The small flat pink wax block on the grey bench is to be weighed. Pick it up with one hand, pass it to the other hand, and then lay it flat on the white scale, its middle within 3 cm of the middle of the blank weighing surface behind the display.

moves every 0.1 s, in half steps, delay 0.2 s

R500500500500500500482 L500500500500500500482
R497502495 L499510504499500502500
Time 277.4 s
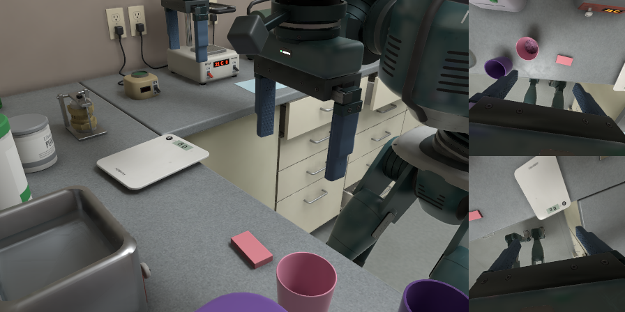C529 R474547439500600500446500584110e502505507 L514553348500600500447500585110e581510314

R491506485501502498500 L495524509497500503500
R482510472502508494500 L490546518494500511500
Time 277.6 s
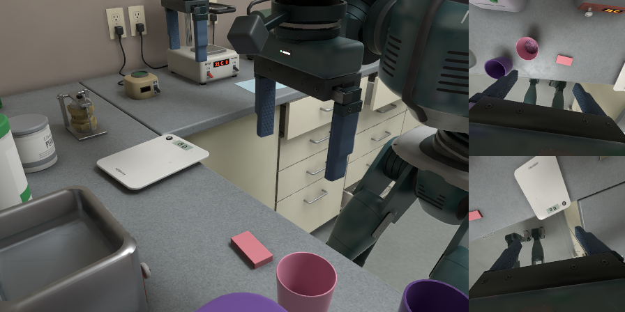C529 R474547439500600500446500584102e502505507 L514553348500600500447500585110e581510314

R469512462503512490500 L484568529490500518500
R456512459504518485500 L481584536485500524500
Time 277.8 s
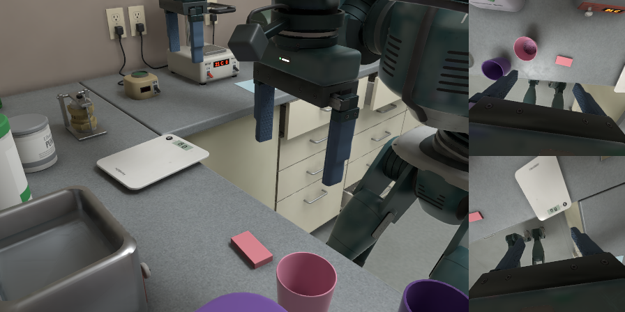C529 R473548437501600501447500585092e501505506 L513556350498600499447500585107e580510314

R448508460506520484500 L478592539483500527500
R444506461504522483500 L478594539480500530500
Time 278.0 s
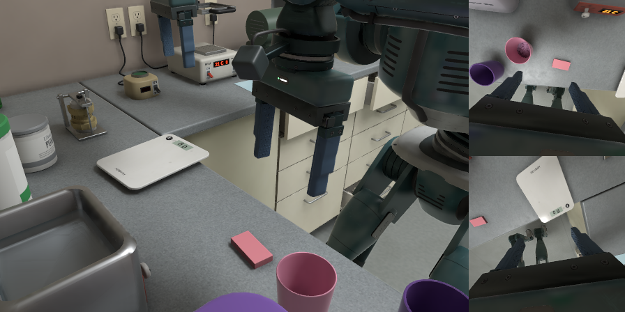C529 R470549432506600502451501587092e499503500 L512564353491599494447500585092e580512313

R445504463504524483500e479498415 L479592538480502533500
R454504465506522484500 L482590534482502532500
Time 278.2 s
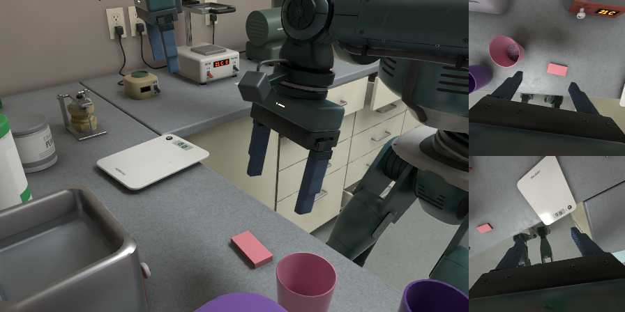C529 R464550428512599503458502591092e496503492 L509573357481597488447500585092e578515314

R463506467506520487500 L484586529483500527500
R473508473505516488500 L489574520488500521500e469528521
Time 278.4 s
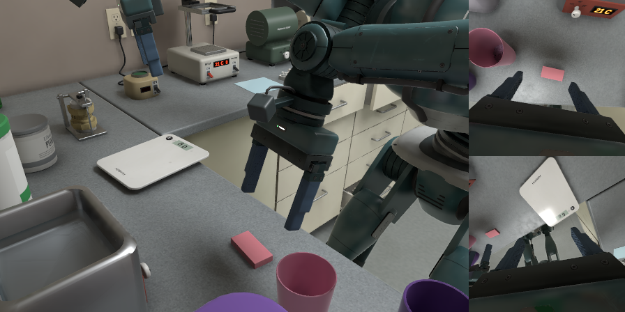C529 R458550424519598503467503594092e494503484 L507583361469593481448500585092e575518315

R481506479502512491500 L492554509493500512500
R492502488 L496530502
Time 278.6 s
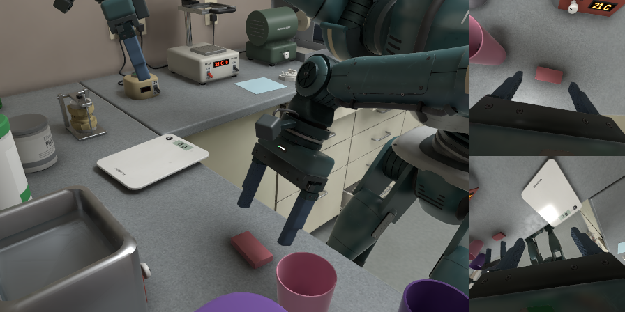C529 R455551421525597504473503596092e492504475 L506592364461589476447500585092e571522318

R497500495 L500512500499500502500
R500502500500500500500 L500502500
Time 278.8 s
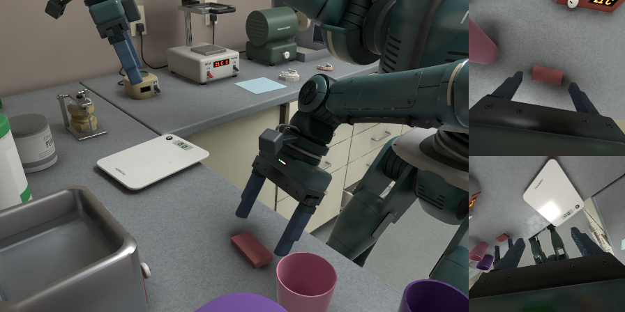C529 R453551419528596504477503597092e491506470 L505597364458587474447500585092e569524319

hold
R500500500
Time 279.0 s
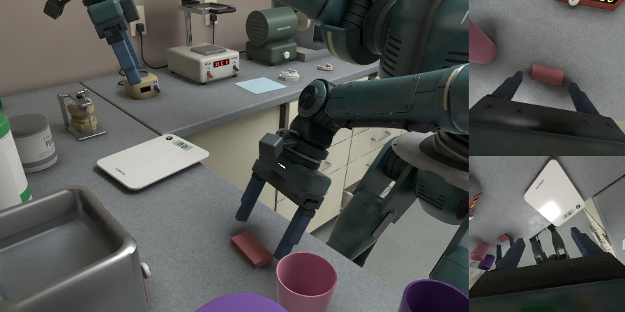C529 R453551419528596504477503597092e491506469 L505598364457587474447500585092e568525320

hold
L500500500500500500486
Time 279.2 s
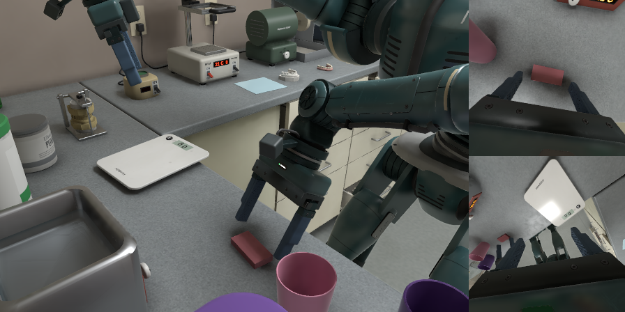C529 R453552419528596504477503597092e491506469 L505598364457587474447500585092e568525320

L500506500
L497514500
L497518500
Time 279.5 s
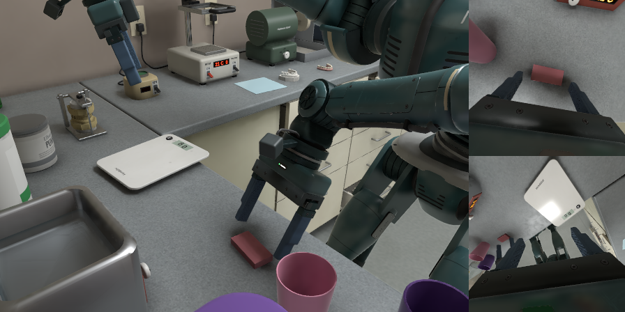C529 R453552419528596504477503597092e491506469 L505598364457587474447500585092e568525320

L500516500
L502510501
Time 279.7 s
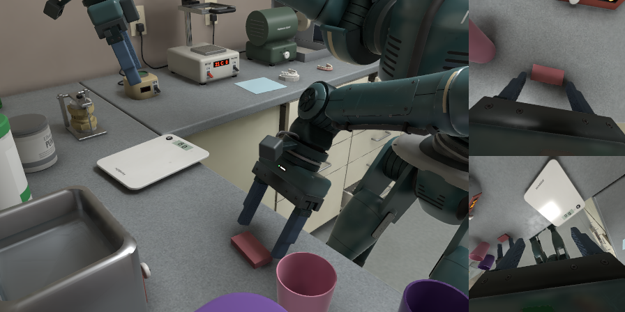C529 R453552419528596504477503597092e491506469 L505599364457587474447500585078e568526320

hold
hold
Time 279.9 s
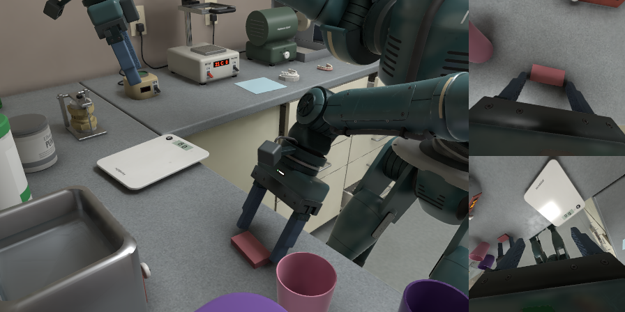C529 R453552419528596504477503597092e491506469 L505601364458587474447500585078e568527320

L500500500500500500481
hold
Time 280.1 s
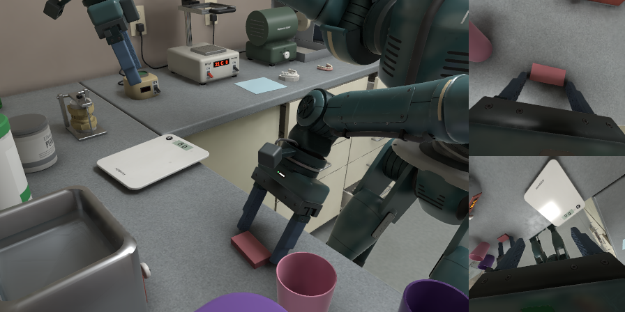C529 R453552419528596504477503597092e491506469 L505601364458587474447500585078e568527320

hold
hold
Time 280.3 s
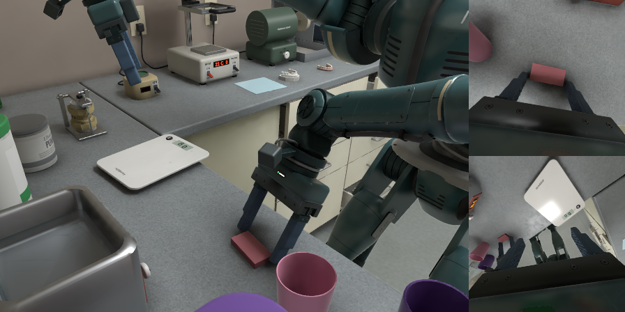C529 R453552419528596504477503597092e491506469 L505601364458587474447500585072e568527320

hold
hold
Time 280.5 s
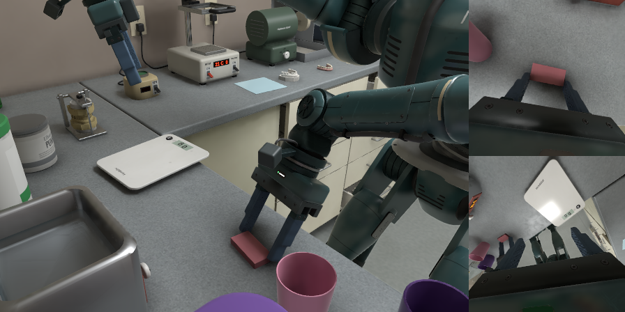C529 R453552419528596504477503597092e491506469 L505601364458587474447500585066e568527320

R499504492501502498500 L496482502500500500490
R500510482501504498500 L488464508500502500500
R497514469502508494500 L465448523500514500500
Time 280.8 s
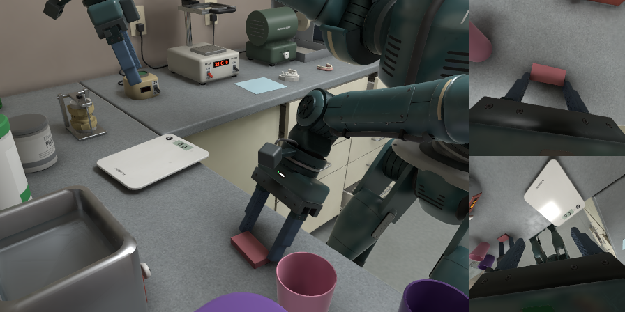C529 R453552419528596504477503597092e491506469 L505601364458587474447500585066e568527320

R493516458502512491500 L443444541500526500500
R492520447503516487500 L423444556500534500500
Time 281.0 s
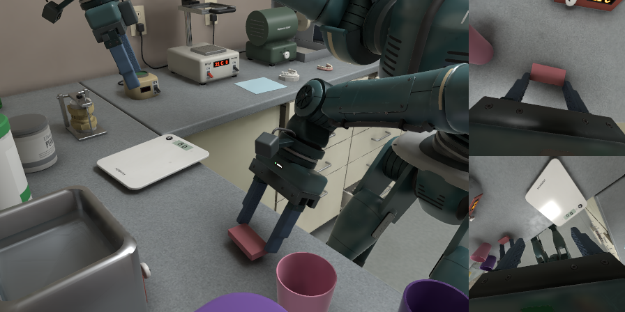C529 R453553416529596504479503598092e491507467 L503596366457587474449500586065e568525320

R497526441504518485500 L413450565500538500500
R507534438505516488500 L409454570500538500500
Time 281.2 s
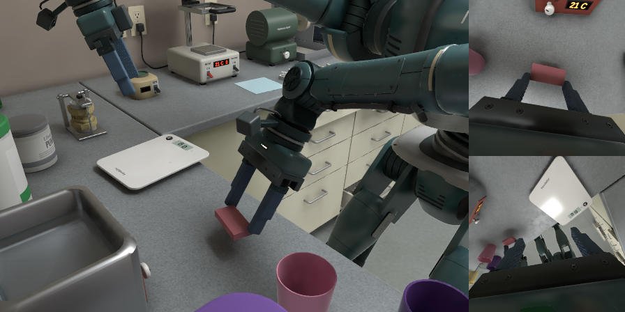C529 R452555411533594503484502599092e490509461 L496590371455587479458500591065e566523323

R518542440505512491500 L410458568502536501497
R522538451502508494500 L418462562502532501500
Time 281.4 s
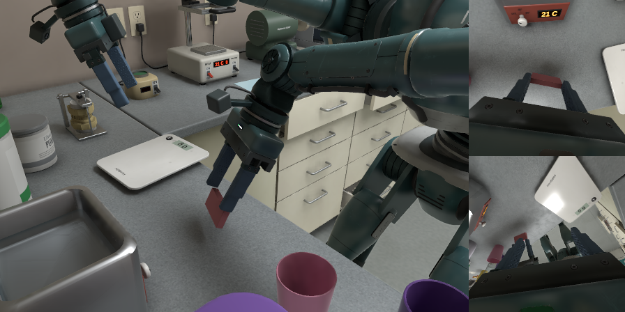C529 R452557405538592502490501600092e491514451 L487585378453587485471500596056e562521328

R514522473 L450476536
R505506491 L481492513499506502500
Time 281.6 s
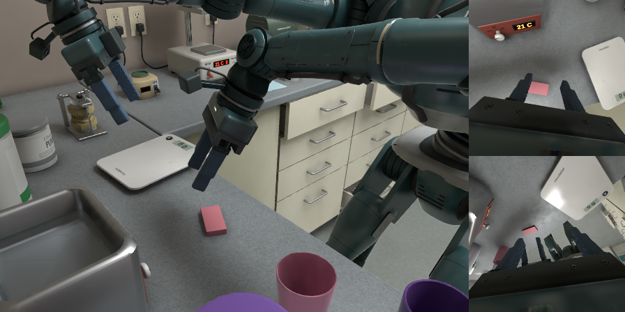C529 R454562399541591503494500600092e492519443 L478581385452587492483500599059e558521334

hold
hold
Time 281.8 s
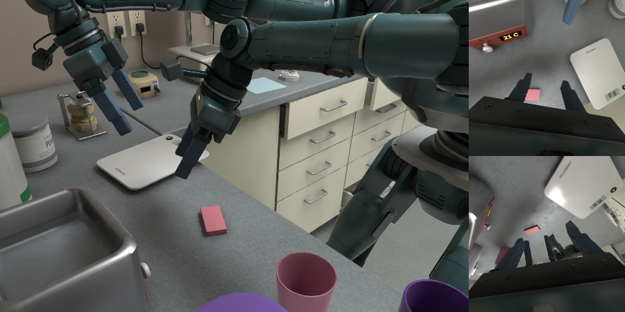C529 R455564397542591502495500600092e492520441 L474579388451587494488500599059e555522339

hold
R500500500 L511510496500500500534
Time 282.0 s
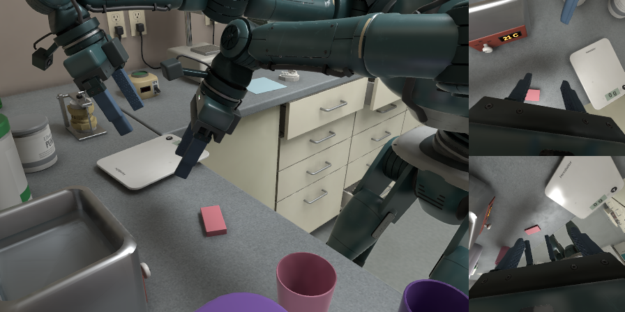C529 R455564397542591502495500600092e492520441 L474579388451587494488500599059e555522339

L523522491500498500500
L542540483500494500500
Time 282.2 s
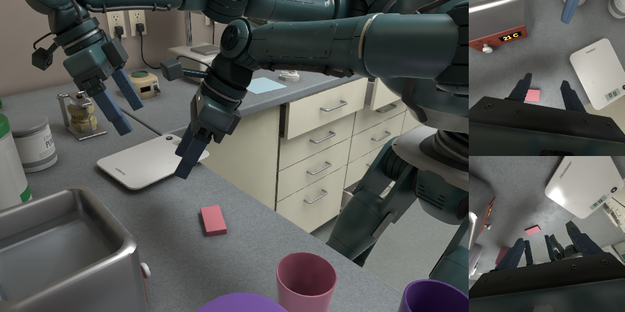C529 R455564397542591502495500600092e492520441 L474579388451587494488500599059e555522339

L556552476502490501500
L561560473502486501500
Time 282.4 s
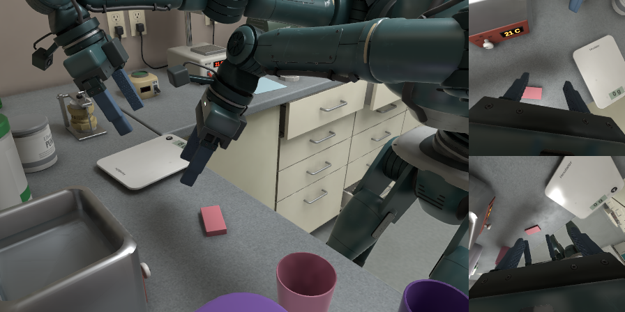C529 R455564397542591502495500600092e492520441 L477582387451587494487500599073e556522337

L556562476502486501500
L538554485500490500500
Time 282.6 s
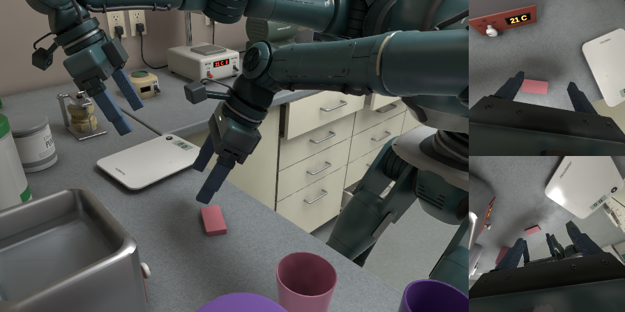C529 R455564397542591502495500600092e492520441 L483588384450586492483499599091e558523333

L518540491
L505520497
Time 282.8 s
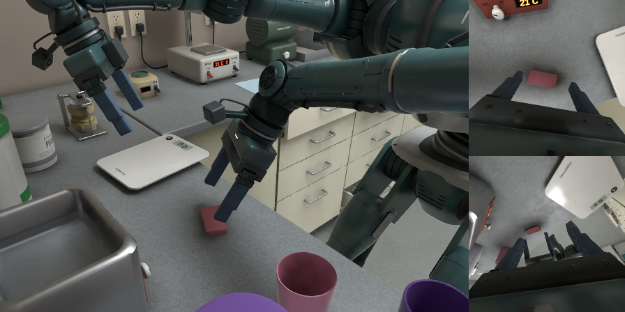C529 R455563397542591502495500600092e492520441 L489594382450586490478499598093e560525330

hold
hold
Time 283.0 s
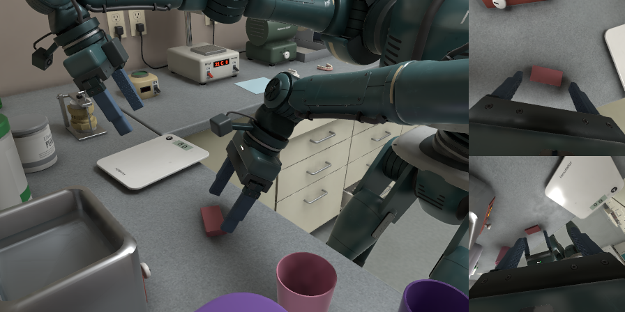C529 R455564397542591502495500600092e492520441 L490598381451586489477499597093e560527329

hold
L499506502500500497486
L499512502
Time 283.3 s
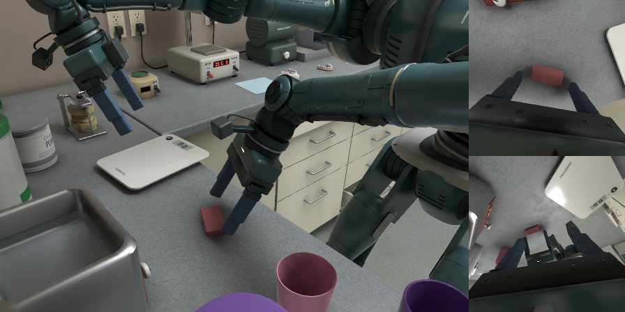C529 R455564397542591502495500600092e492520441 L490598381451586489477499597093e560528329

L500516500500500497500
L500514500
